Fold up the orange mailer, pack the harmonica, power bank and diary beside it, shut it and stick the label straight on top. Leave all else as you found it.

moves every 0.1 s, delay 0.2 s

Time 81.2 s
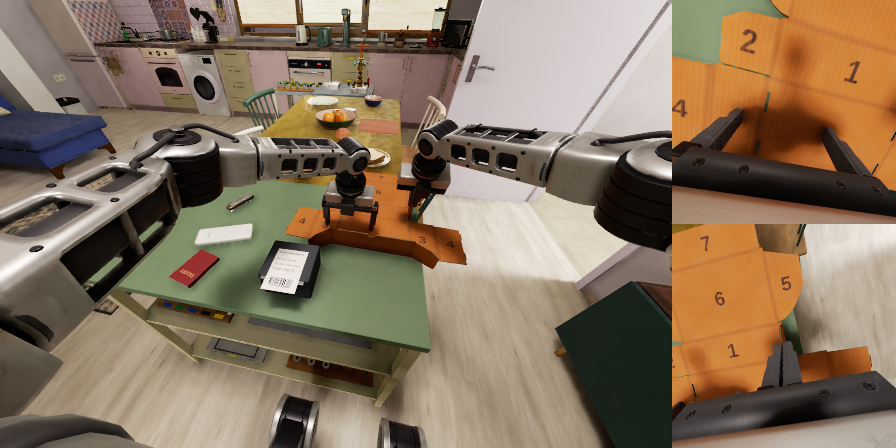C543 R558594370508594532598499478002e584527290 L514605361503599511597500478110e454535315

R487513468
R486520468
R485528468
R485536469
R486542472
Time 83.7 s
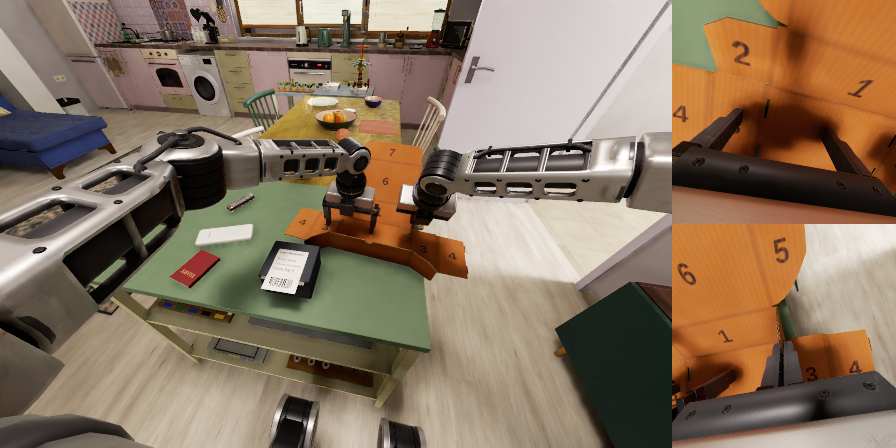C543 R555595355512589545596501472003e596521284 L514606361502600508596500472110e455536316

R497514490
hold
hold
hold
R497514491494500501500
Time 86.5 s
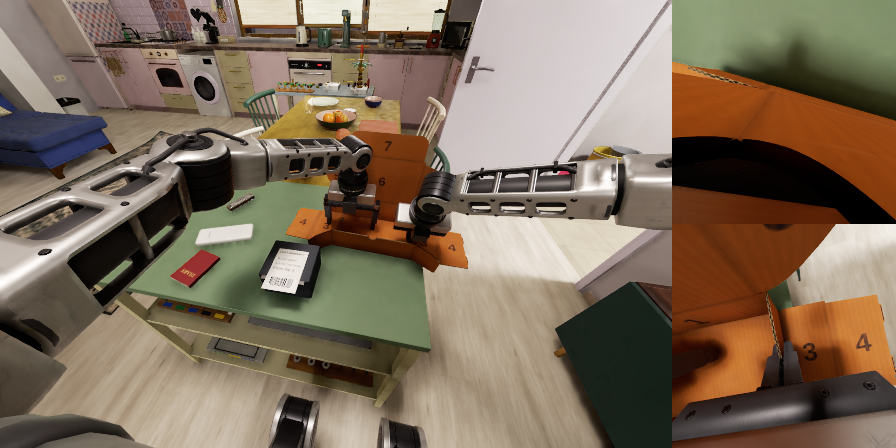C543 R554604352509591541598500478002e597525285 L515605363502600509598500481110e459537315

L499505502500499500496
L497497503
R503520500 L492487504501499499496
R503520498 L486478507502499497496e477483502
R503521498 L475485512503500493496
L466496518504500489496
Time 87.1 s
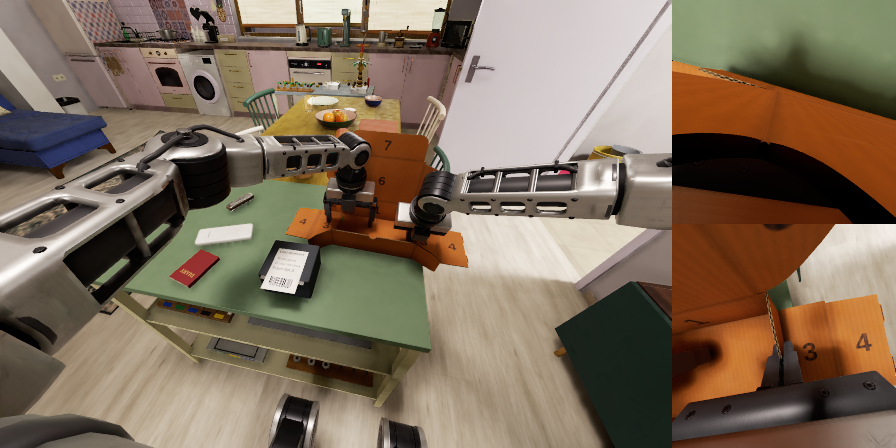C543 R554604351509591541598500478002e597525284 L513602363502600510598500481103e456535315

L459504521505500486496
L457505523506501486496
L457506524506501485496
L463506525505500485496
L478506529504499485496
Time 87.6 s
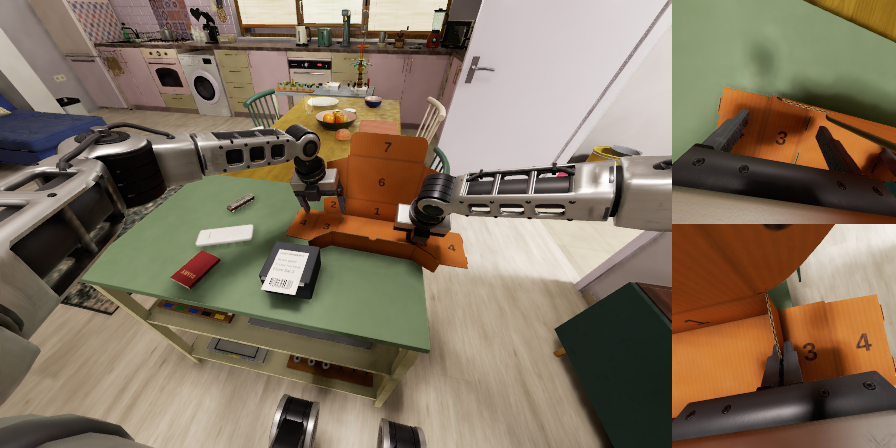C543 R554605351509591541598500478002e597525284 L495600372522596518596482480094e432536313

L496505530503499485496e502513498
L512504518502499488496
L519502503501499494496
L519502485500500500496
L517502469500501505496
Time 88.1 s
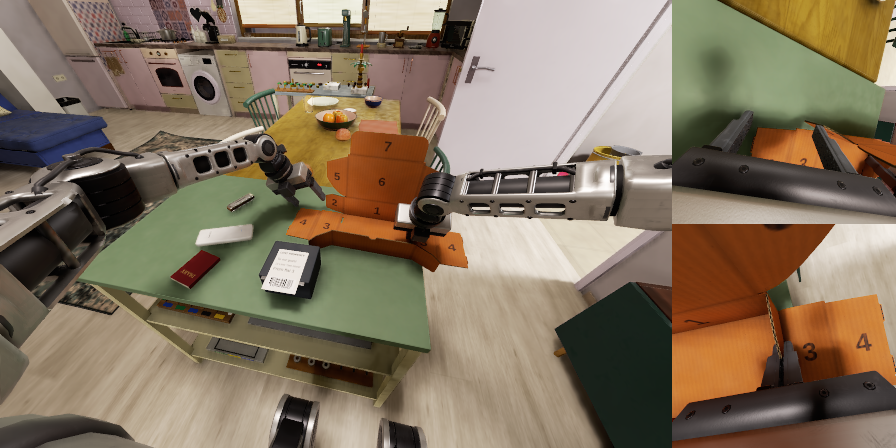C543 R554605352509591542598500478002e597525284 L486600385546585526588458480081e425542310

L513500467503501511496
R502521498498500500500 L517499470504501515496
L521498478504500517496e517480509
L524498485504500518496e529481512
L527498493504500517496
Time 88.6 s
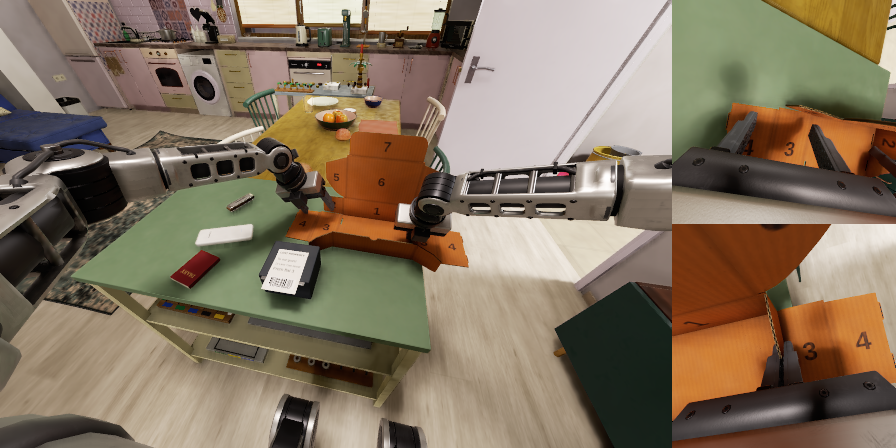C543 R554605352509590542598500478002e597525284 L495599371532590530594474477071e424535311

L529499500503500514496
L526500507501499509496
L521501511500500505495
L513502509500500502500
L506502505
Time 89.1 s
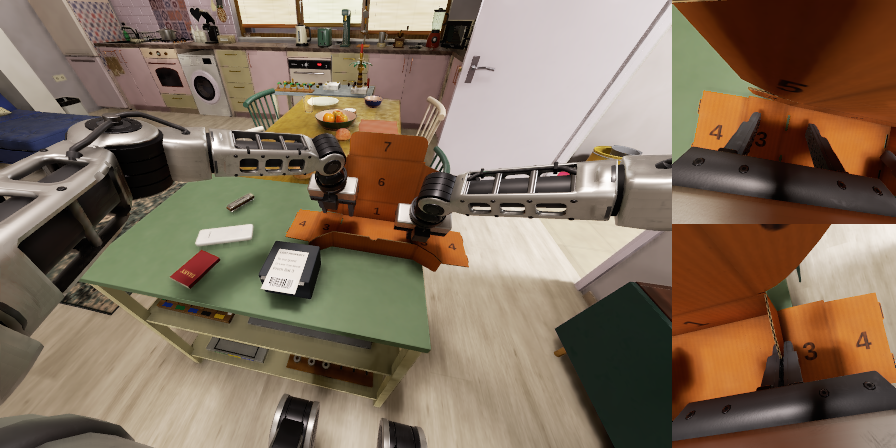C543 R554605351509590542598500478002e597525284 L507598369510593535597498477063e440531315

hold
L501502502
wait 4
L500503502
L501505503
hold
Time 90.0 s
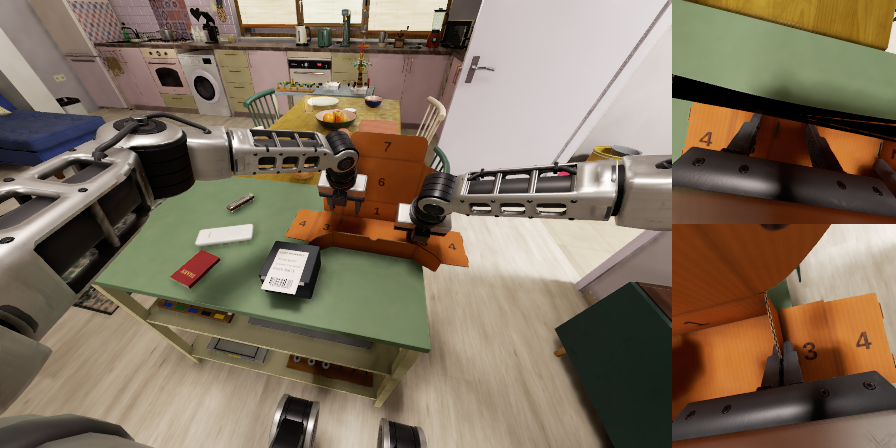C543 R554605351509590542598500478002e597525284 L511597371509593536597500477059e446532316

hold
hold
L491500496498501501500
L481499491495501501500
L469499493490501502500
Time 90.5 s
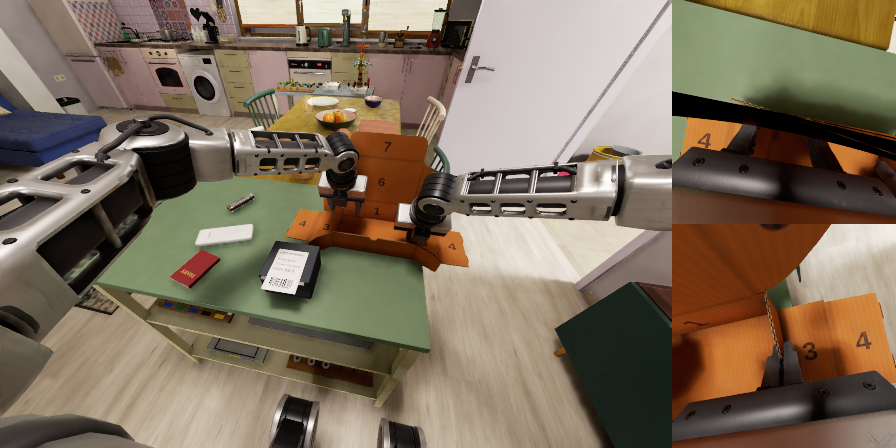C543 R554605351509590542598500478002e597525284 L511598371509593536597500477059e446532316

L463499495486501504500e481494497
L465495488486500504500
L472491477488500503500
L477488465490500502500
L480487457492500502500
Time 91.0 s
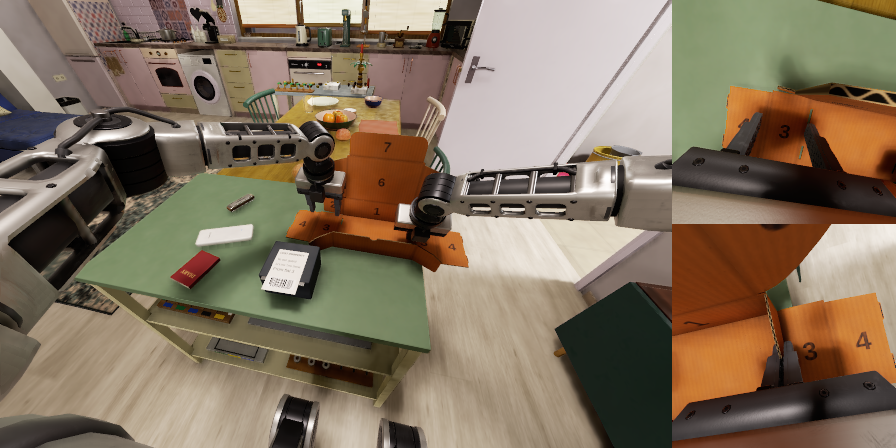C543 R554605351509590542598500479002e597525284 L494596365505598517597500476059e433529314

L487487455494500502500e475488491
L496491456495500502500
L504501464
L508512474
L507526486
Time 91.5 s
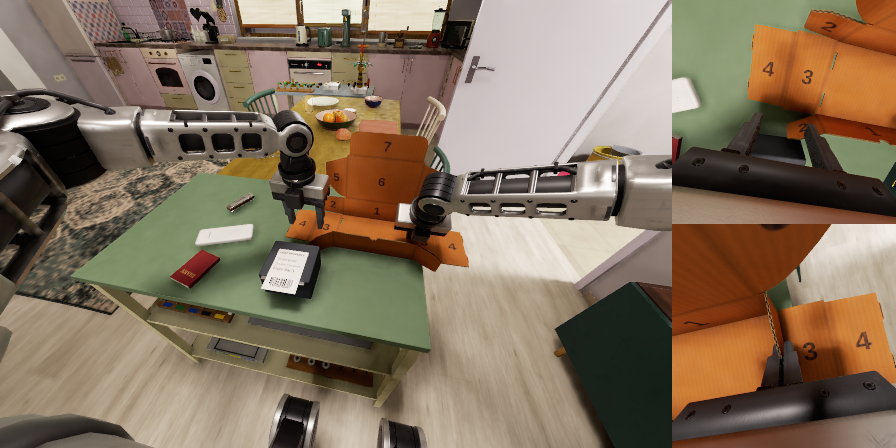C543 R554604352509590542598500479002e597525284 L487589342502600506597500475059e421525310

L502534498
L494531510
L488521520
L490509531e504501502
L498500537
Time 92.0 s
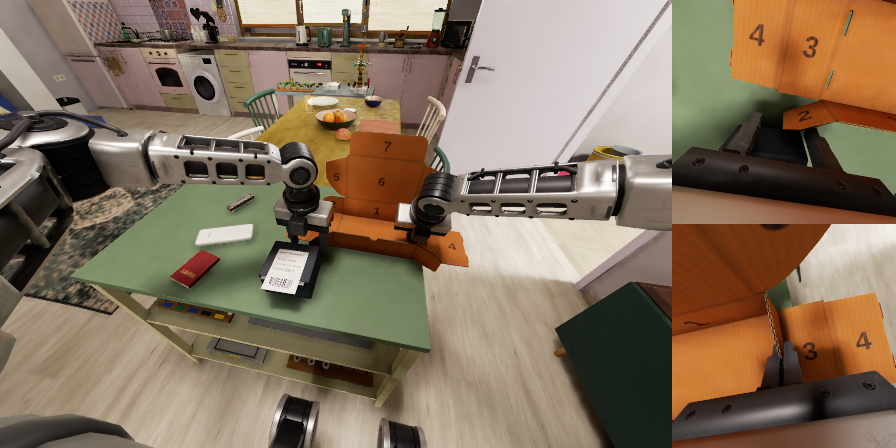C543 R554604351509590542598500479002e597525284 L488600338501600505597500476059e422530310

L514495536499500500500
L527496528
L537500513496500501500
L544505499492500501500
L542509486489501501500
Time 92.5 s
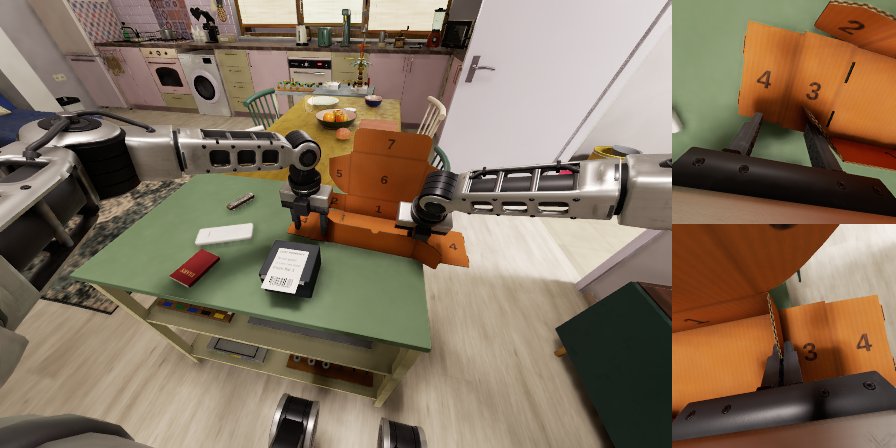C543 R555604352509590542597501477002e597525284 L489600354500600504597501476058e431531313

R493521495 L535508481489500501500
L531506482492500500500
R485521495 L527506487
R482521496
hold
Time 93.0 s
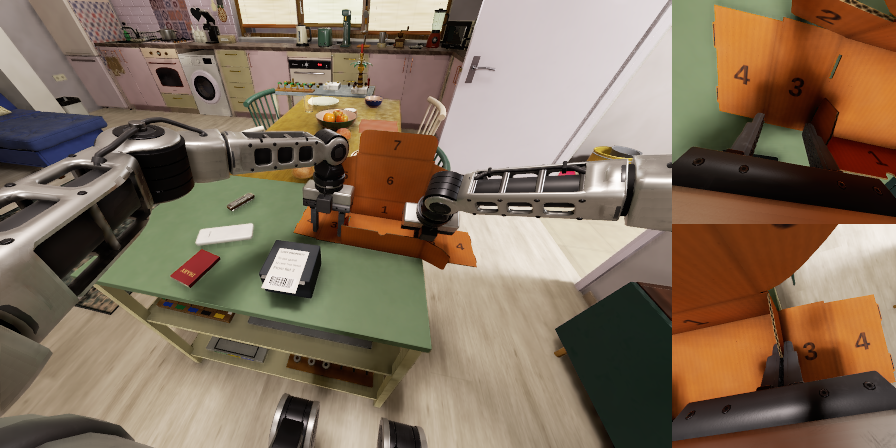C543 R559604352513590542597497477003e598525283 L499601351496599489597501475054e445534316

L521505495
hold
L520505497
L514506504502499499500
L505506511505498498500e500496500
L490503513506498498500
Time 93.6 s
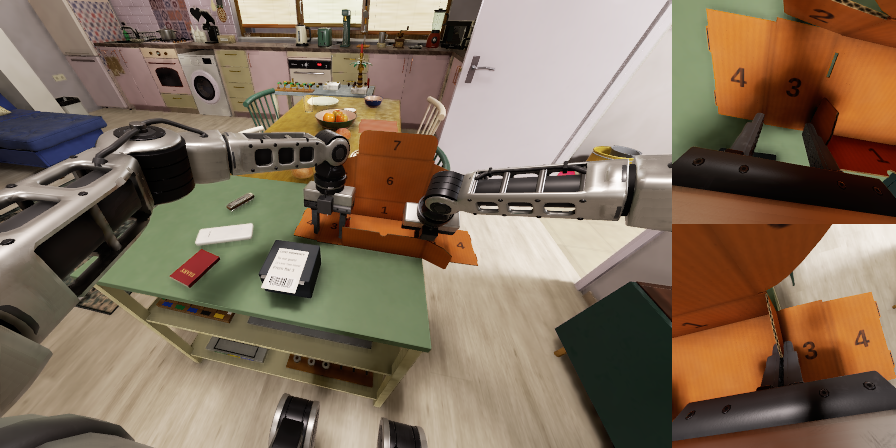C543 R560604352513590542597497476003e599525283 L500601350497599488597500475054e445534316

R482521495 L476497507505498500500
L469491491505498501500
L478487476504499500500
L494488468502499500500
L507490470501499500500
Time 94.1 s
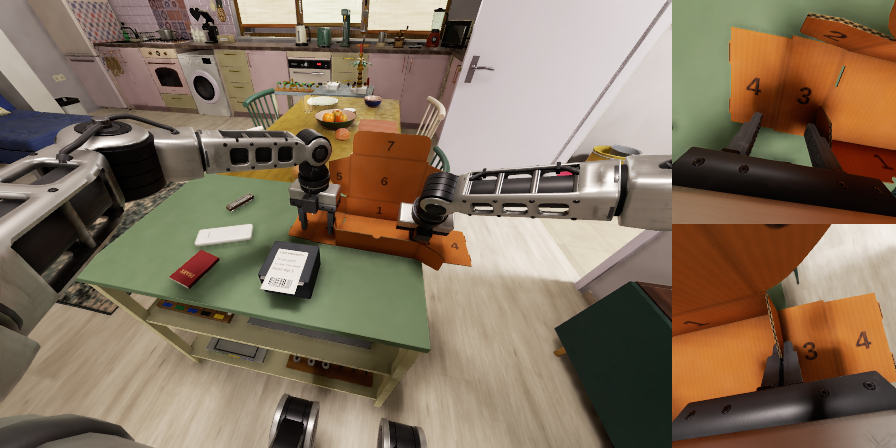C543 R556604352511590542597499478002e597525284 L491600352500600497597500475059e433531314

L518495481
L522499495e517495505
L518501506e520498506
L509501511
L498502506
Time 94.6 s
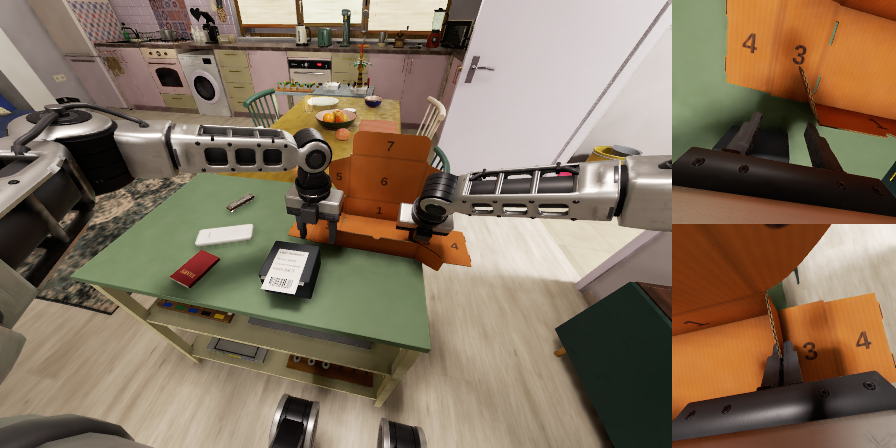C543 R556604352510590542597499478002e597525284 L496595340500600500597500476059e431528313

L488502499
L475502500
L466502508
L466503523
L470504537499500499500
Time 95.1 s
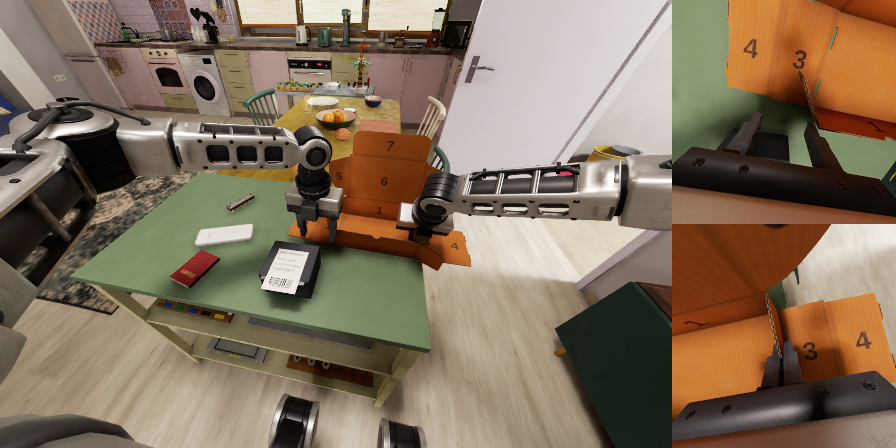C543 R556604352510590542597499478002e597525284 L492595342500600500597500476059e427528312

L473504546e504503502
L474505549e510501504
L471508544
L467511535500500500500
L468512522
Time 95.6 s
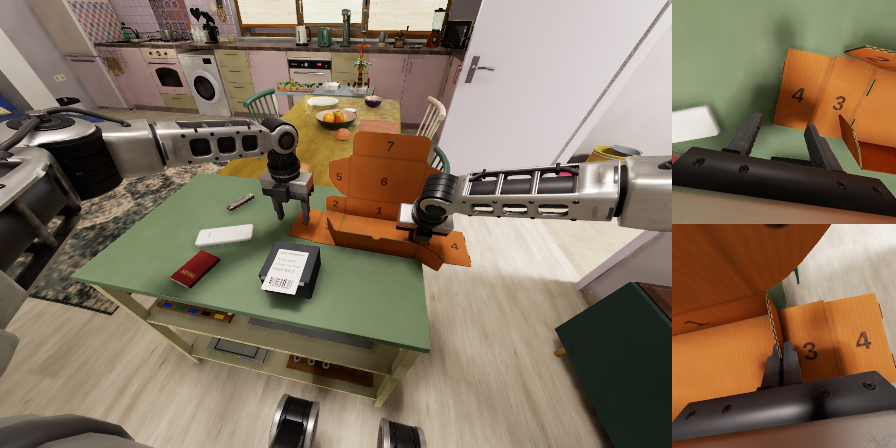C543 R556605352510590542597499478002e597525284 L475596361501600499597498476059e424530311

L474510512
L485507505
L495504503
hold
hold
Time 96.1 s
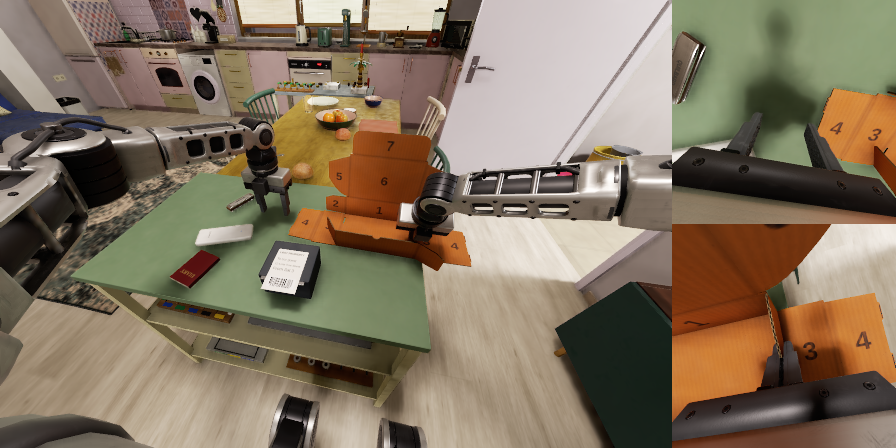C543 R556604352510590542597499478002e597525284 L461600371502600499597498476059e424533311

L506502504502500497520
L512502508503499493500
L518503513505498488500
L523504516507498485500
L525503518508497484500
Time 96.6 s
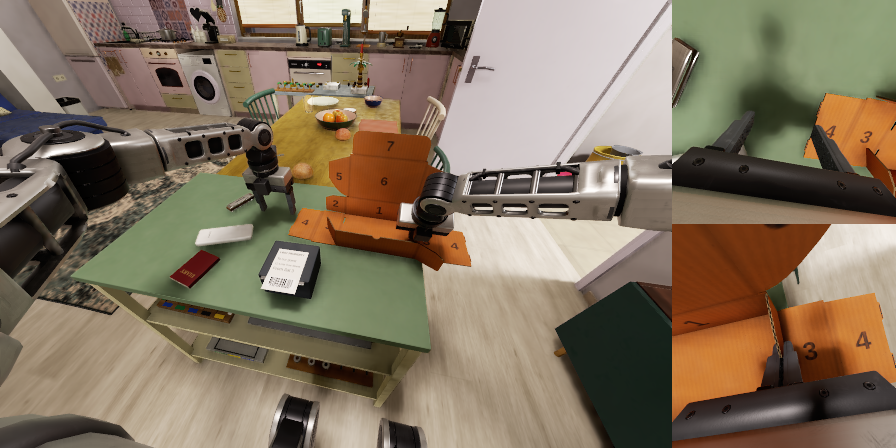C543 R556604352510590542597499478002e597525284 L464600373508600503597492477079e423534311

L525503521508497484500
L524504525508497485500
L523506527507497486500
L523506525506497488500
L524507521505498490500e519508504
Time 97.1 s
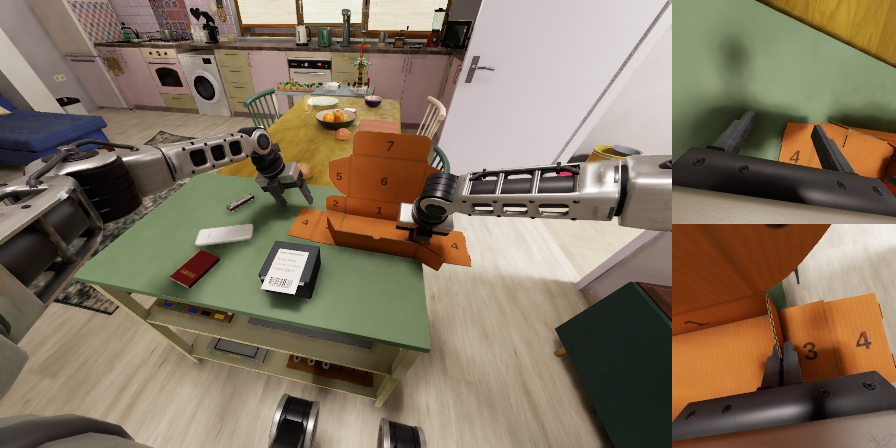C543 R556604352510590542597499478002e597525284 L478601385537591519592467479079e426541311

L526509511503499493500
L528510503
R497521496 L527510496500502496500
L523510492
L516509485
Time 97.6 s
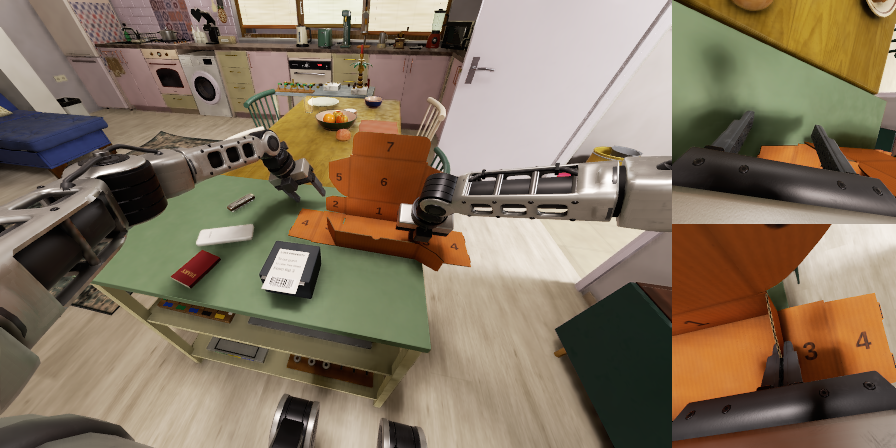C543 R556605352510590542598499478002e597525284 L486601390543587526590461481080e431542313

R497521496 L510509477499502497500
L503508471499501500500
L498508468498501503500
L501505468499500506500
L508501469500500509500e492483499
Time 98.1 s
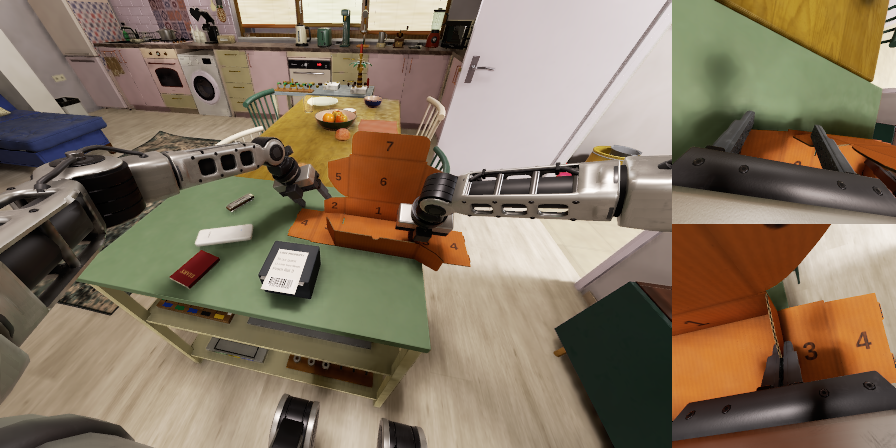C543 R555605352510590542598499478002e597525284 L490601381543586528590462479079e425541310

L517497471501500513500e506480505
R499521497 L521497477503500515500
L524499486504499515500
L526501493505499514500
L527501501505500511500
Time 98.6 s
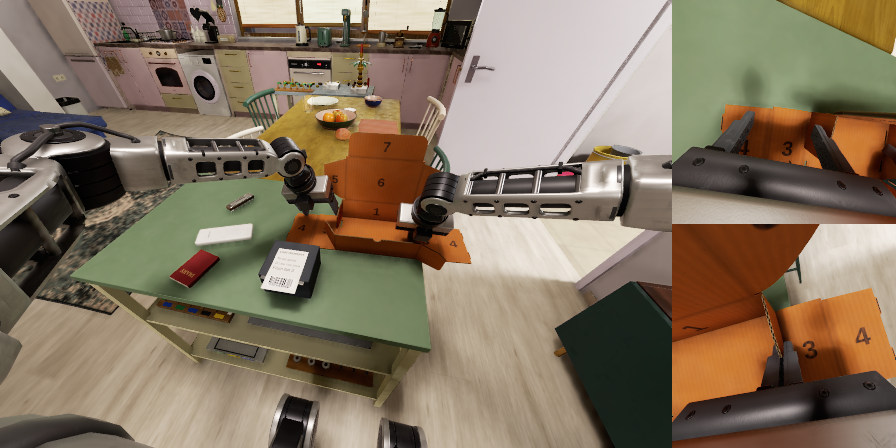C543 R555604352509590542598500480002e598525284 L497599368522592534596485478079e426532312

L525500508504501508500
L519500513502500505500
L514501515501500503500
L508502512
L504502509
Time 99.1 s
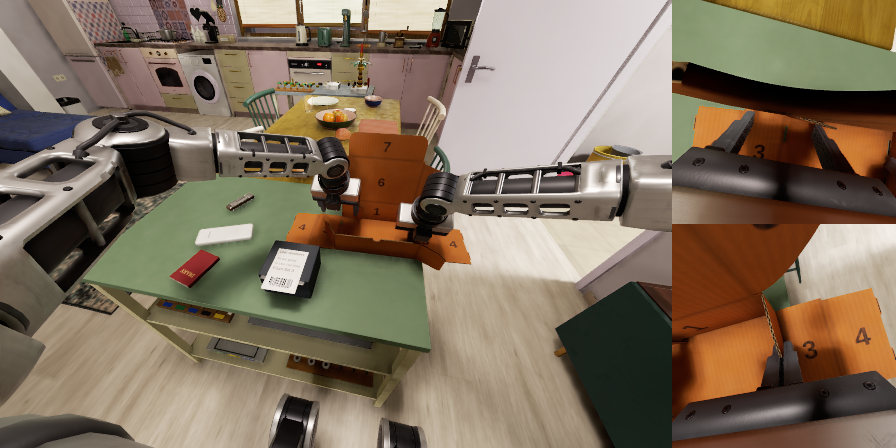C543 R555604352509590542598500478002e597525284 L508598371509592539597500478079e442531315

hold
hold
hold
L494501497499500500500
L486501491496500501500
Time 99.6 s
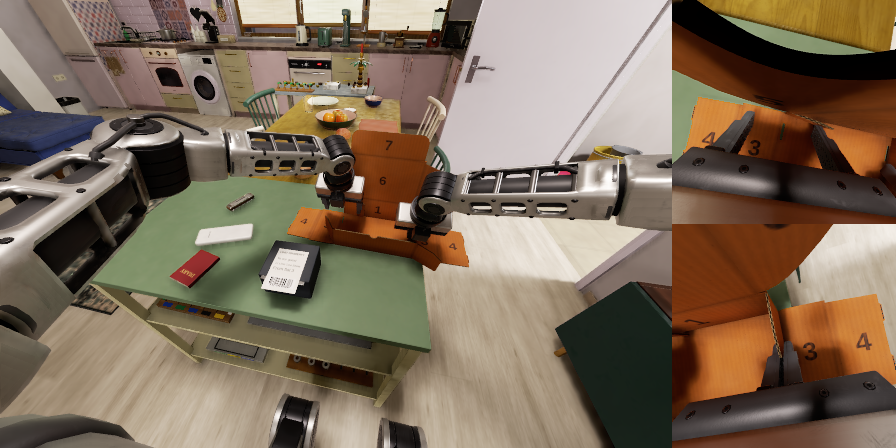C543 R555604352509590542598500478002e597525284 L510598372509592539597500477079e444532316

L475501487491500502500e481493498
L467501488488500503500
L463501497485500504500
L465503503483500504500
L469506498484500503500
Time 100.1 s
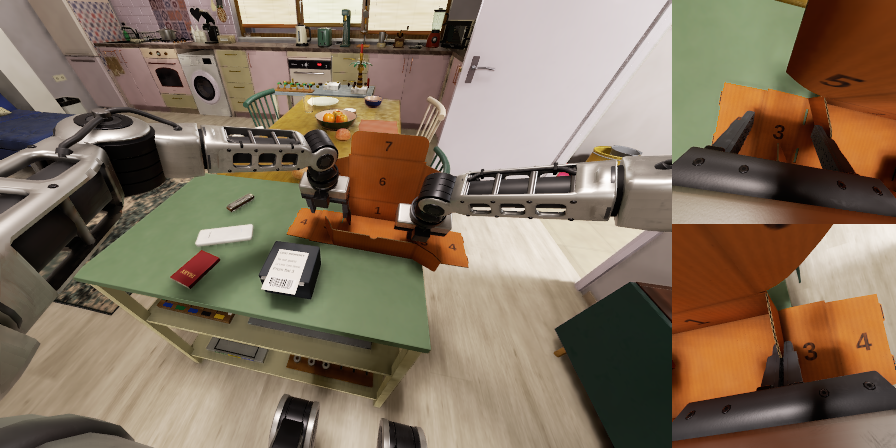C543 R555605352509590542598500478002e597525284 L496598367506597524597500477079e435530314

L475510488487500503500
L488511481491500503500
L501509479495500502500
L513506485497500501500
L523506490496500501500e518500504
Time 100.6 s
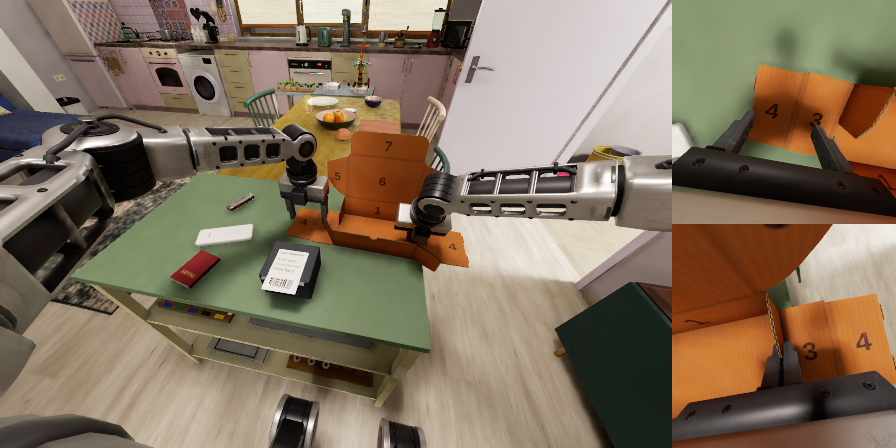C543 R554605352509590542598500479002e597525284 L486601362501600505597500477079e432532313

L529505492495501501500
L529504490494501502500
L526505485494501502500
L521505480493501502500
L513505478493502502500
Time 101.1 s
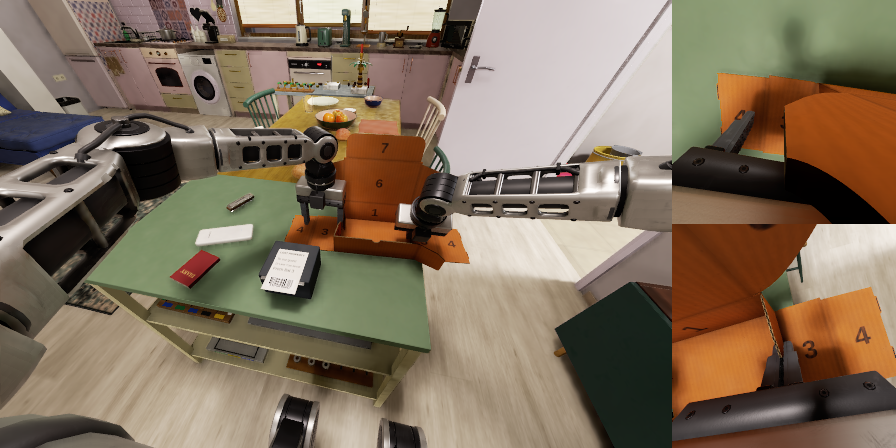C543 R554605351508590542598501481003e597525284 L499601357500600498598499478080e442533315

L506505479494502503500
L501506484
L498506491497502503500
L495507496
hold
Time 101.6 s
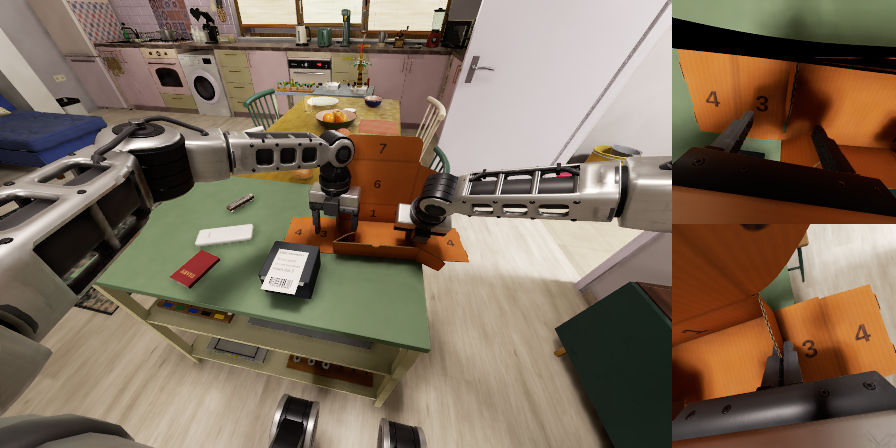C543 R553605352507590542598501481003e597525284 L504601349500600492598498478081e445533316

L500502500
hold
hold
hold
hold
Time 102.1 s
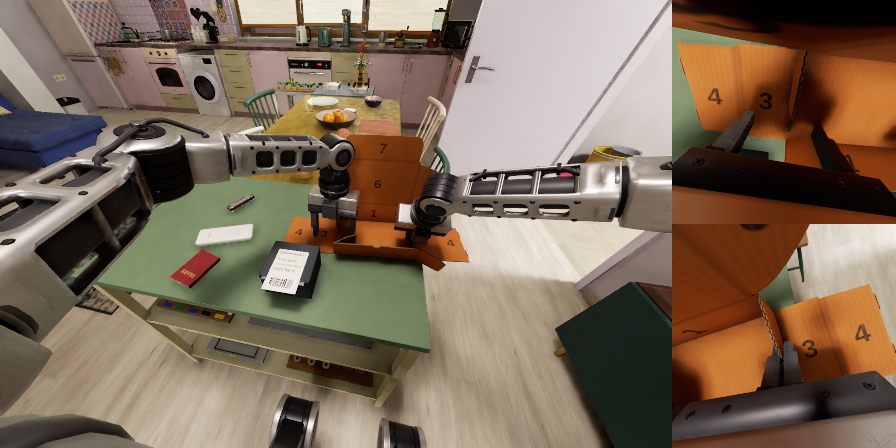C543 R554605351507590542598501481003e597525284 L503602348497599490597500477079e445534315

hold
L501501502
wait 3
R505521497497503498490
L500502503
L498502510501500499500
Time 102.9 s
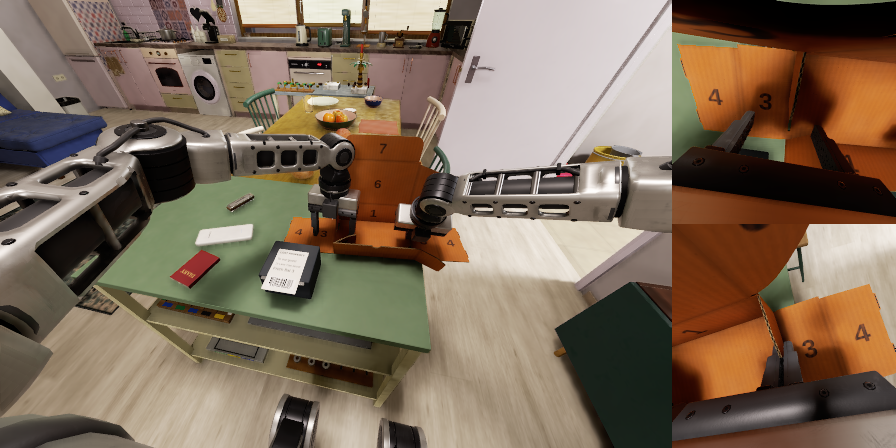C543 R554605351507590542598501481003e597525284 L503602348497599490597500476079e445533315

R505521497497504498500 L494502518503499499500
L487503523505499499500e494498500
R505521497497505498500 L480504523506500499500e487495499
R505521497497505499500 L473503515505500499500
R504521497497505499500 L471502505503500499500
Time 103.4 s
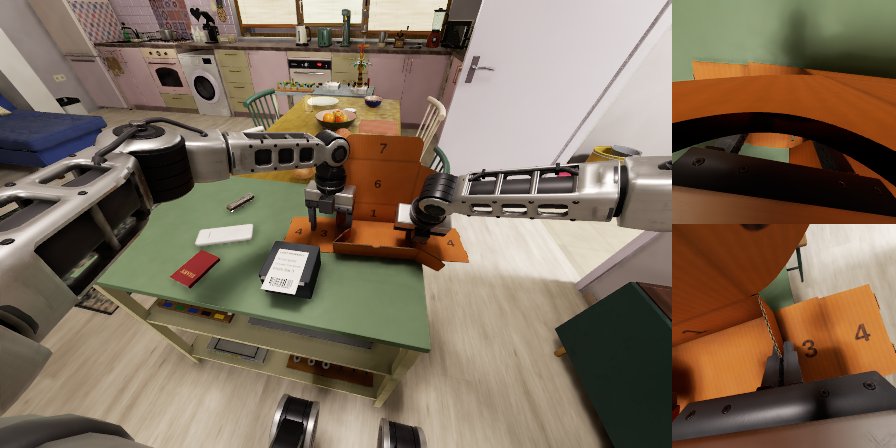C543 R554604352508590542598501480003e597525284 L499602355499600496597500477079e442532315

R504521497497505498500 L475503498
L482503496
L491502497
hold
R504521497497504499500
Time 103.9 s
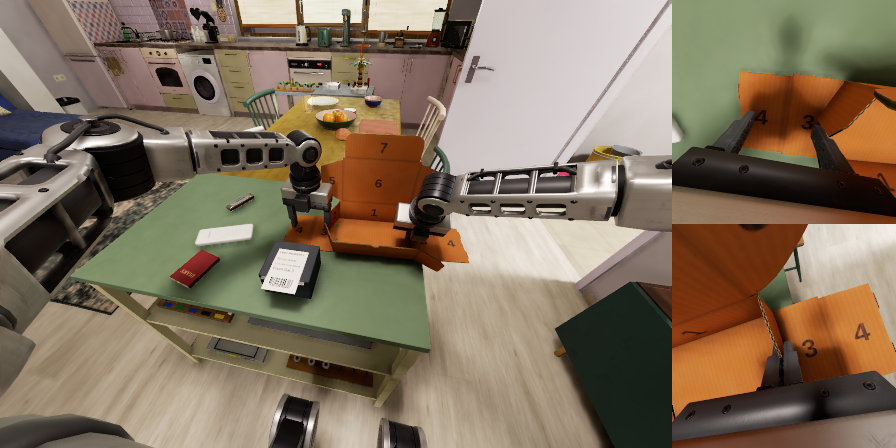C543 R554604351509590542597501477003e597525284 L486602356500600500597500477079e431532313

hold
L500503501500500500480
L500505501
L498508502
L497510502
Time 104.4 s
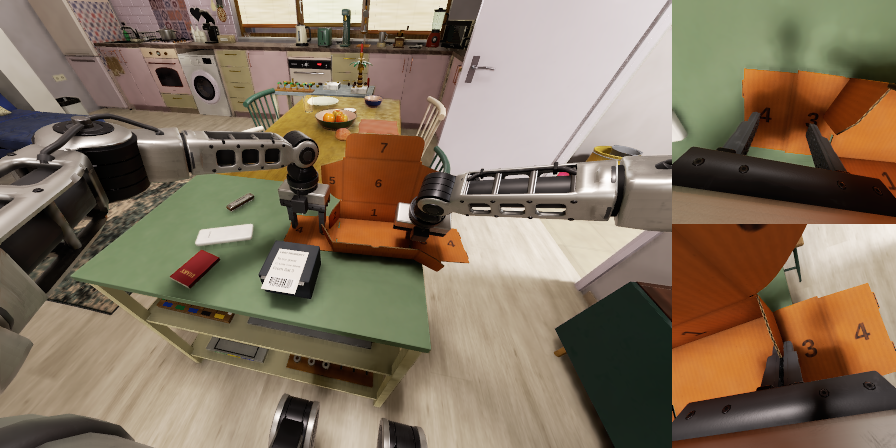C543 R554604351509590542597501476003e597525284 L486603356500600500597500477059e431532313

L497511502
L499508506500502500500
L501505510500504500500
L502505515499506500500
L502505517499507500500
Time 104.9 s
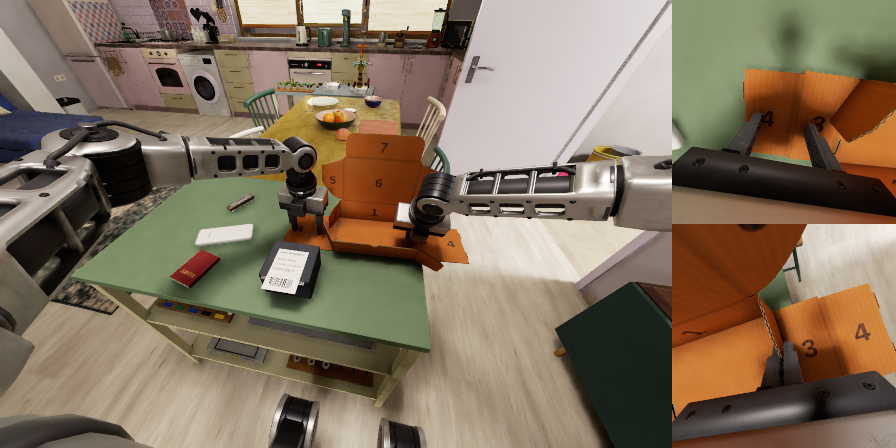C543 R554604352509590542597501476002e597525284 L485606358500600500597500475059e431534313

L502504517500507500500
L502503514500506500500
L498497511
L492489508
L481486508500498499500
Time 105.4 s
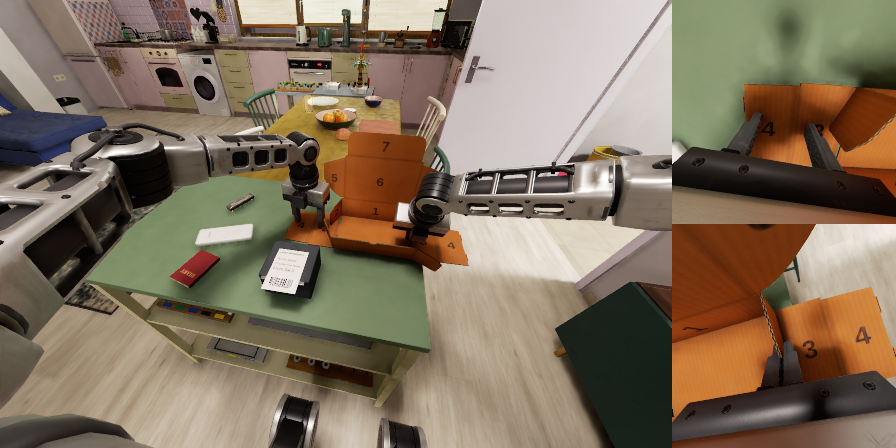C543 R554604352510590542597501475002e596525284 L486605365500600500594500465059e437535314

L469490508500496499500e480491497
L459496510500494499500
L455500511500493499500
L462503510499494500500
L473503508499496500500
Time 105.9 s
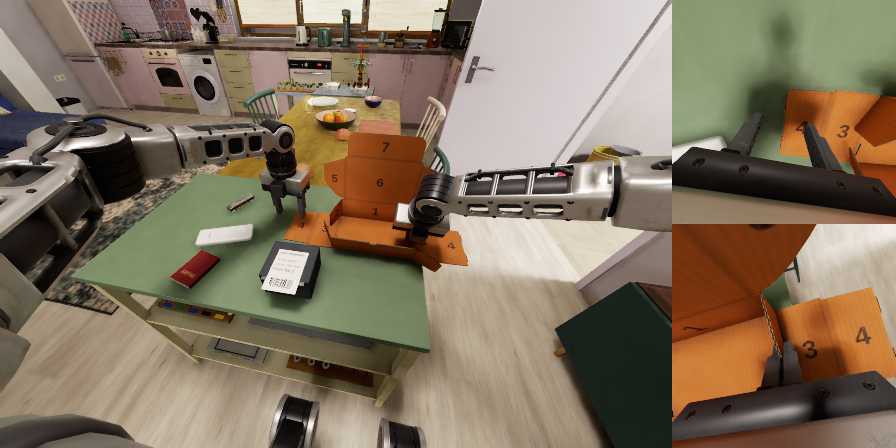C543 R554605352510590542597501475002e596525284 L468600369502600500596498472059e426532312

L487502504
hold
hold
hold
L501504499500499500500
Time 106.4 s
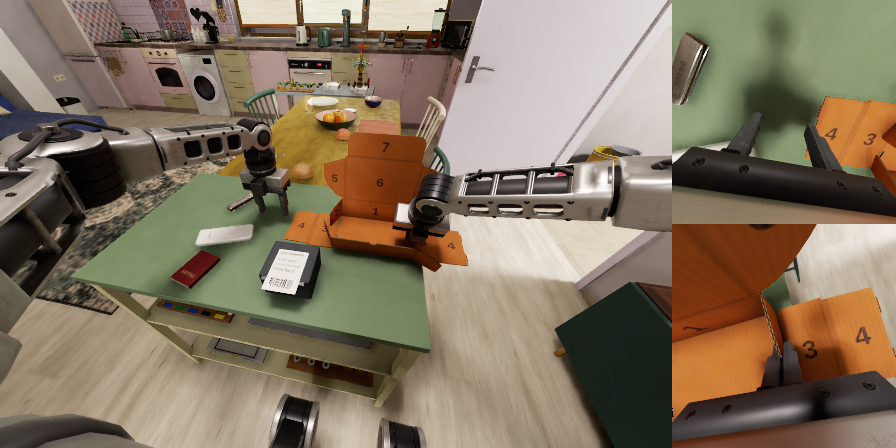C543 R554605352510590542597501475002e596525284 L461601371502600500597498476059e423533311

L500508497500498500500
L499513494499497501500
L499515492499497501500
L502513492500497500500
L506510494500497500500
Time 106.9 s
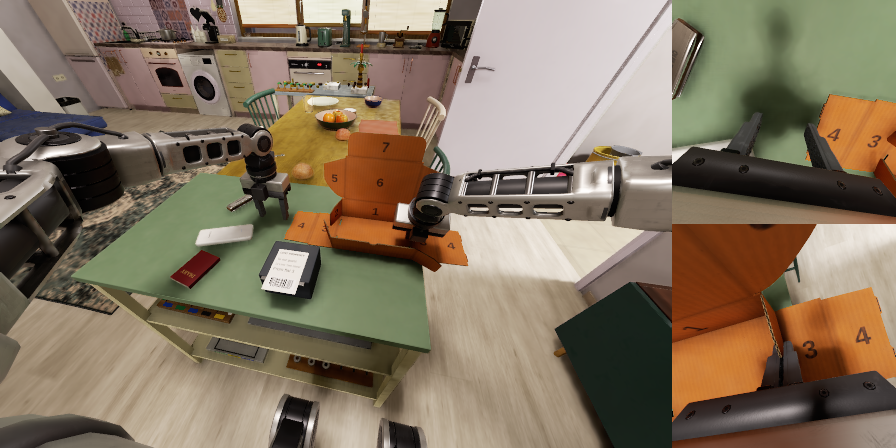C543 R554605352510590542597501475002e596525284 L460605368501600500598499479059e421534310

L511506496
L513503498
L514503498
L513502499499501498500e505497502
L513500499498501495500
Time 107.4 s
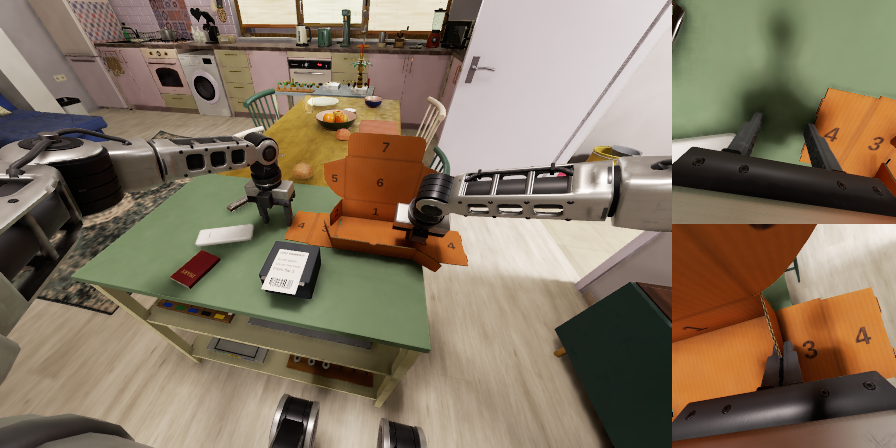C543 R554605352510590542597501475002e596525284 L463606366500600500598500482058e422535310

L512497499498501492500
L512493498497501486500
L514491498496501481500
L517490498496501479500
L521492497496501479500
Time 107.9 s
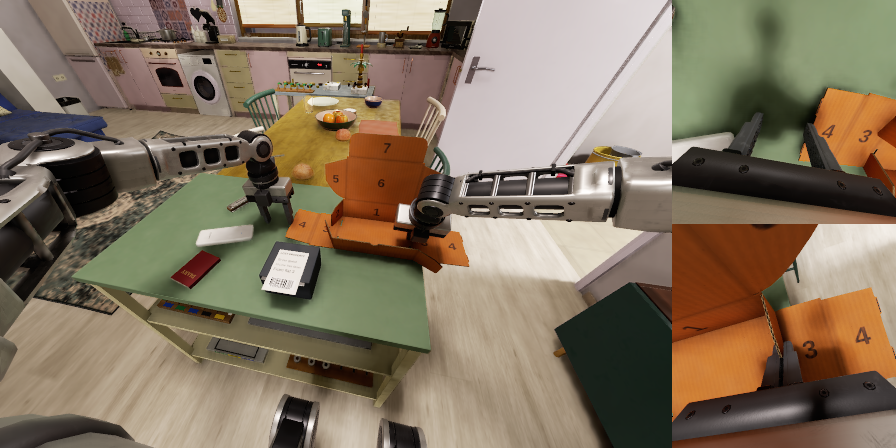C543 R555605351511590542597500475002e597525284 L465604366512599498598488483057e420535309

L528496496496501481500
L533501494496502484500
L533503493496502485500
L526500496496500484500
L520491499496500482500
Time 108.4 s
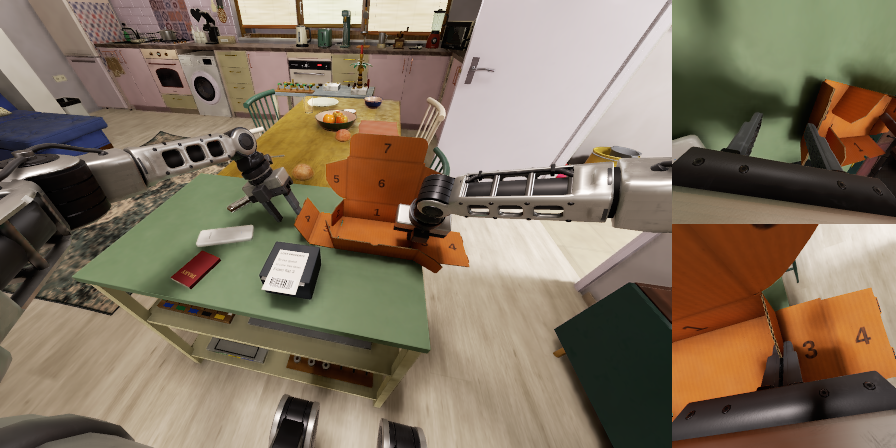C543 R554605351511590542597500475002e596525284 L476600363546589491587453483059e416541307

L521488499496500481500
L526487497497500482500e500507499
L532487495497500484500
L537491494498500489500
L537495494498500493500
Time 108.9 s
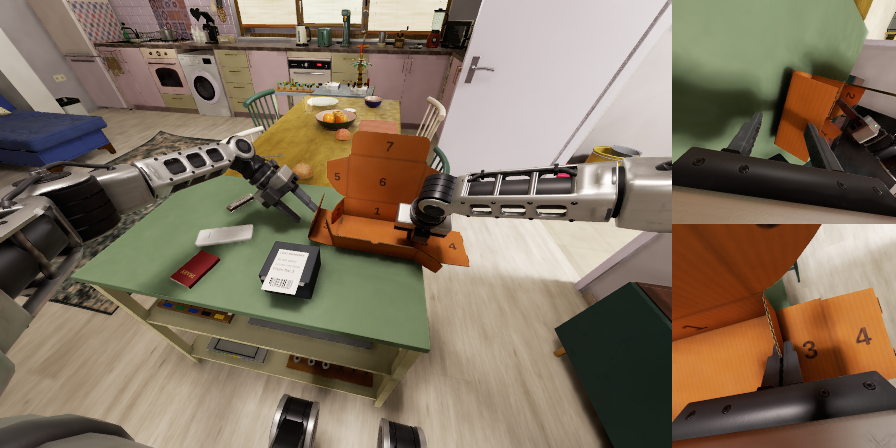C543 R555604351510590542597501475002e597525284 L489594361571570486568428487059e417545306

L536500495499500497500
L535503495501499501500
L528504497504497505500
L519503499507495509500
L511502501510494512500e498481503
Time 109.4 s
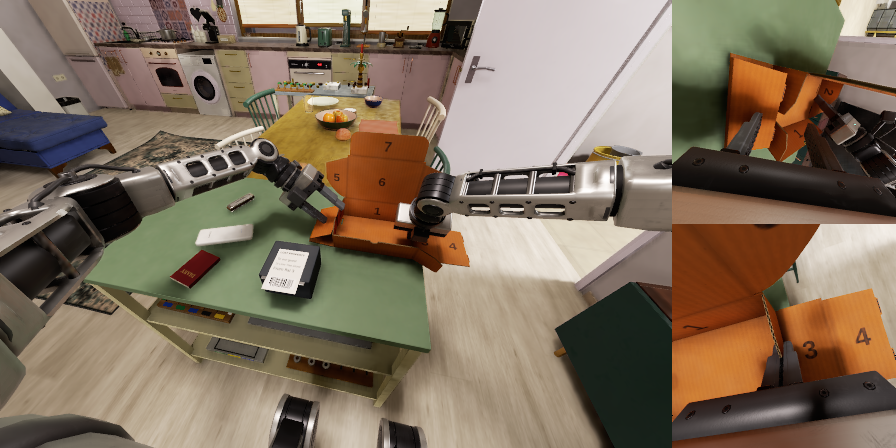C543 R555605351511590542597500475002e596525284 L506592358572568489567427487059e422546308

L508502501511493514500e499476504
L506502502511493514500e502477504
L505503502511494514500e505478504
L504504503512495514500
L503506504512495514500
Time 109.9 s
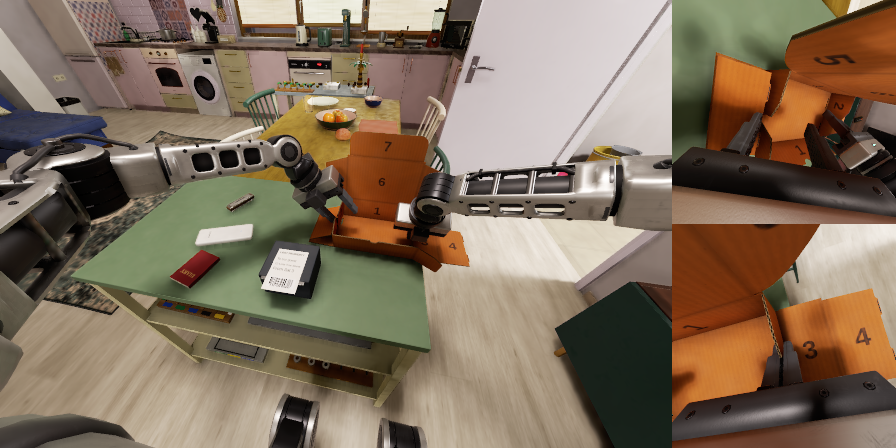C543 R555605352511590542597500475002e596525284 L510592358553584512584449483059e423535311

L502507504512496514500
L502508504513496514500
L501509505513496514500
L500509505513497513500
L497510506513498512500
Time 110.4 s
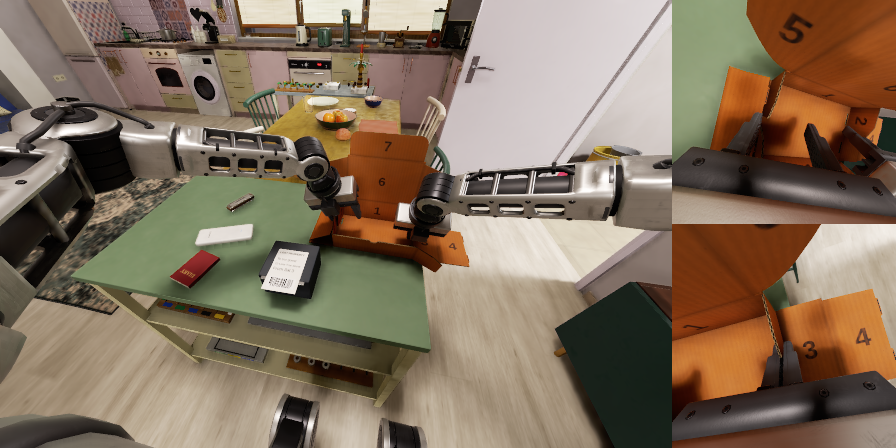C543 R555604352511590542597500474002e596525284 L511594359531589534595474481059e429528313

L493511508513498512500
L490513509513498511500e512498502
L491512509513499510500
L492510508510500508500
L494508506507500506500
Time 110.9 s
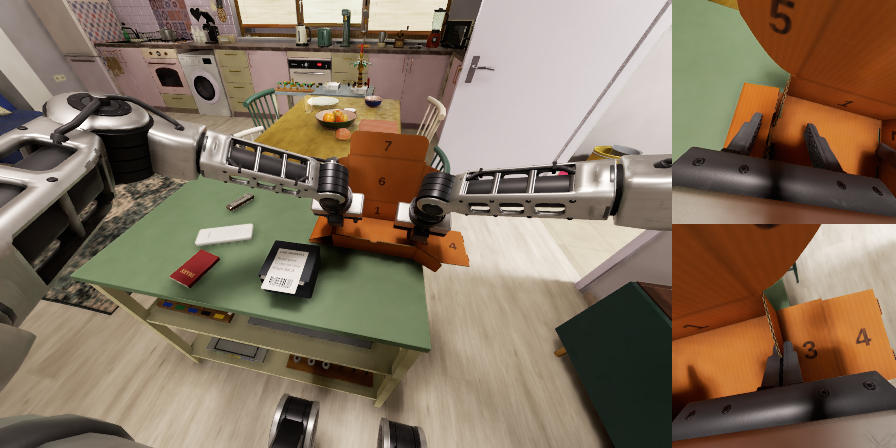C543 R554604352511590542597500474002e596525284 L508598362511582556598499481059e437525315

hold
hold
hold
L503502501496500500500
L507500501493500499500
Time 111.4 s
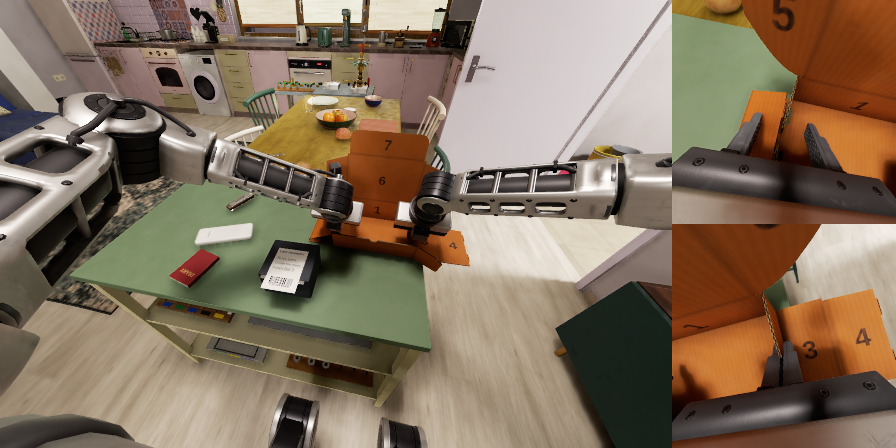C543 R554604352511590542597500474002e596525284 L506599363505577564598508482059e440526315

L513497500488501498500
L516496500485501497500
L519496499485501496500
L519497499486501496500
L519499498489501496500
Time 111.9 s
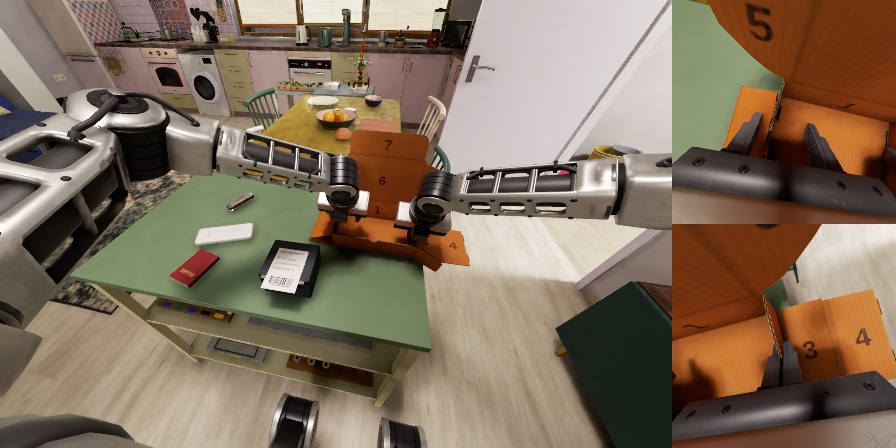C543 R555604352511590542597500474002e597525284 L511597363508587549598502480060e442525315

L516501499492501496500
L509502500495500497500
L502502501
L492501502499500501500e493495499
L483500502e487493499
